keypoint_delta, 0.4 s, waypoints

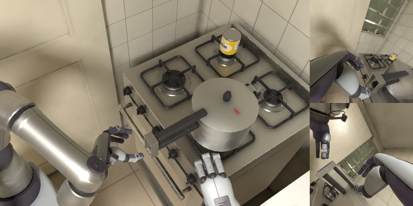R 128 772 335, -7 48 87, -29 -85 45, 34, tips 17 26 137, 25 76 138, 5 77 138, -14 78 134. L -64 812 420, 71 62 35, 48 -6 -88, 66, tips 17 -10 137, 26 -92 138, 6 -93 138, -16 -94 134. Camera 1023, 0 82 57, 100 0 0

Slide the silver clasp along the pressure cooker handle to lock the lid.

R500500501501504497498496501t500500500i500500500m500500500r500500500 L529506496504497508495492513t500500500i500499500m500500500r500500500
